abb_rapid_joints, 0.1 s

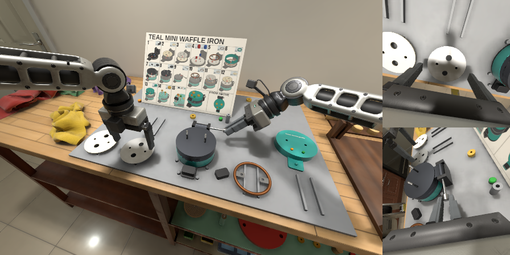R joints 81 49 -90 87 128 -57 133, 494 -117 65, 0 73 -68, 94 -24 -26, 14. L joints 110 42 -118 104 102 -73 -138, 439 186 63, 0 0 -100, -26 -97 0, 110. Torso joints 397. Base. Head 1 42. Camera 124 2 407, 74 1 -67, 2 -100 0
T_ROB_R: MoveAbsJ [80.8,48.7,-90.3,86.8,127.5,-57.2,133.0], vmax, fine, tool0;
T_ROB_R: g_MoveTo 14.5;
T_ROB_L: MoveAbsJ [110.3,41.8,-118.1,104.4,101.5,-72.8,-137.7], vmax, fine, tool0;
T_ROB_L: g_MoveTo 109.6;
Set_torso [397.4];
Set_base [0.0,0.0,0.0];
Set_head [1.1,42.0];

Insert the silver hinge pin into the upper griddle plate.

T_ROB_R: MoveAbsJ [81.2,48.1,-90.8,86.9,127.7,-56.5,133.5], vmax, fine, tool0;
T_ROB_R: g_MoveTo 8.3;
T_ROB_L: MoveAbsJ [110.4,41.8,-118.0,104.4,101.6,-72.9,-137.8], vmax, fine, tool0;
Set_torso [396.3];
